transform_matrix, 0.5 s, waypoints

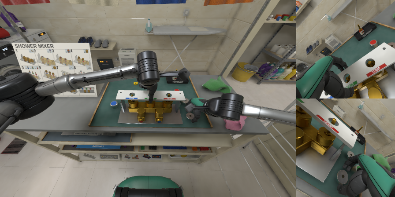R 427 -210 33, -1 0 -100, 100 3 -1, 47, tips 15 15 124, 24 78 126, 6 77 126, -10 40 66, -21 39 60. L 475 -8 128, 1 2 -100, -100 -1 -1, 53, tips 15 -12 124, 24 -79 125, 6 -79 126, -10 -43 56, -22 -42 51. Base. Head 1 39. Camera 151 1 451, 68 1 -74, 1 -100 0
right matrix: -0.025 1.000 -0.010 0.427 1.000 0.025 0.004 -0.210 0.004 -0.010 -1.000 0.033; gripper: 0.047; thumb: 0.015 0.015 0.124; index: 0.024 0.078 0.126; middle: 0.006 0.077 0.126; ring: -0.010 0.040 0.066; little: -0.021 0.039 0.060
left matrix: 0.011 -1.000 0.007 0.475 -1.000 -0.011 0.018 -0.008 -0.018 -0.008 -1.000 0.128; gripper: 0.053; thumb: 0.015 -0.012 0.124; index: 0.024 -0.079 0.125; middle: 0.006 -0.079 0.126; ring: -0.010 -0.043 0.056; little: -0.022 -0.042 0.051
base: 0.000 0.000 0.000
head: 0.010 0.674

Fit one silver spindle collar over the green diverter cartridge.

right matrix: -0.035 0.999 -0.007 0.427 0.999 0.035 -0.005 -0.210 -0.004 -0.007 -1.000 0.027; gripper: 0.031; thumb: 0.015 0.022 0.124; index: 0.024 0.067 0.126; middle: 0.006 0.068 0.126
left matrix: 0.011 -1.000 0.009 0.475 -1.000 -0.011 0.017 -0.007 -0.017 -0.009 -1.000 0.109; gripper: 0.038; thumb: 0.016 -0.034 0.120; index: 0.023 -0.068 0.123; middle: 0.006 -0.068 0.123; little: -0.021 -0.041 0.051
